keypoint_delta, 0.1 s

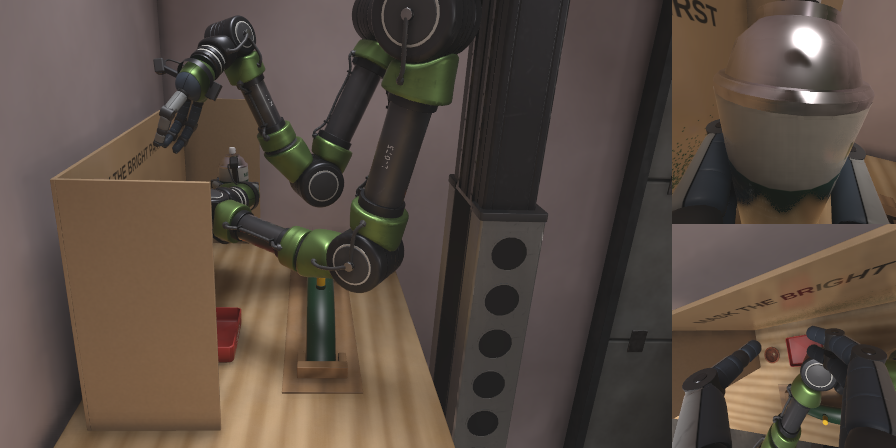R -297 221 993, -42 87 -26, 4 31 95, 50, tips 0 -34 145, 12 33 146, -12 33 147. L -229 376 1249, -28 6 96, 96 0 28, 2, tips 0 11 142, 12 -8 143, -12 -7 142. Base. Camera 609, 1 35 94, 100 -4 0

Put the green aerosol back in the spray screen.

R500500500500498496500501504t500500500i500500500m500500500 L511546508495502499504501501t500484492i500507498m500506498 B500500500
